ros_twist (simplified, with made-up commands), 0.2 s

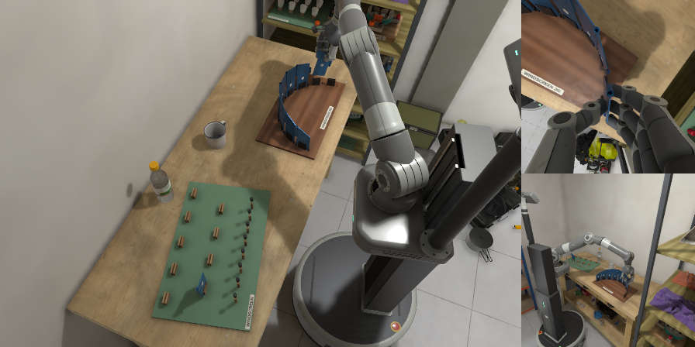R 298 -697 183, 16 -4 -99, 26 -96 8, 0, tips 0 -12 175, 30 8 177, 0 8 177, -30 7 178. Base. Camera 361 697 1338, 9 -55 -83, -99 -15 0

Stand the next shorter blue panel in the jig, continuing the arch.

twist: {linear: {x: 0.010, y: -0.014, z: -0.035}, angular: {x: 0.00, y: 0.00, z: 0.00}}
gripper: {position: 0.000}
thumb: {thumb_x: 0.000, thumb_y: 0.000, thumb_z: 0.000}
index: {index_x: 0.000, index_y: 0.000, index_z: 0.000}
middle: {middle_x: 0.000, middle_y: 0.000, middle_z: 0.000}
ring: {ring_x: 0.000, ring_y: 0.000, ring_z: 0.000}
cmd_vel: {linear: {x: 0.000, y: 0.000}, angular: {z: 0.00}}
